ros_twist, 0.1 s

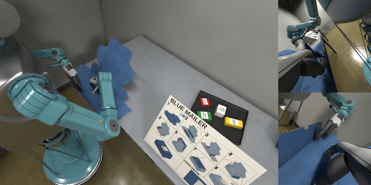R 357 -12 795, 1 3 -100, 0 100 3, 96, tips 15 -12 123, 22 106 124, 4 106 125. L 289 132 794, 3 -21 -98, -13 97 -21, 0, tips 33 -78 95, 28 -111 121, 5 -40 64. Base. Camera 98 -679 1622, 42 45 -79, 74 -68 1

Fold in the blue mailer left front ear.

right_twist: {linear: {x: 0.000, y: 0.000, z: 0.000}, angular: {x: 0.00, y: 0.00, z: 0.00}}
right_gripper: {position: 0.096}
right_thumb: {thumb_x: 0.000, thumb_y: 0.000, thumb_z: 0.000}
right_index: {index_x: 0.000, index_y: 0.000, index_z: 0.000}
right_middle: {middle_x: 0.000, middle_y: 0.000, middle_z: 0.000}
left_twist: {linear: {x: 0.122, y: 0.099, z: 0.071}, angular: {x: 0.00, y: 0.00, z: 0.00}}
left_gripper: {position: 0.000}
left_thumb: {thumb_x: 0.000, thumb_y: 0.000, thumb_z: 0.000}
left_index: {index_x: 0.000, index_y: 0.000, index_z: 0.000}
left_middle: {middle_x: 0.000, middle_y: 0.000, middle_z: 0.000}
cmd_vel: {linear: {x: 0.000, y: 0.000}, angular: {z: 0.00}}
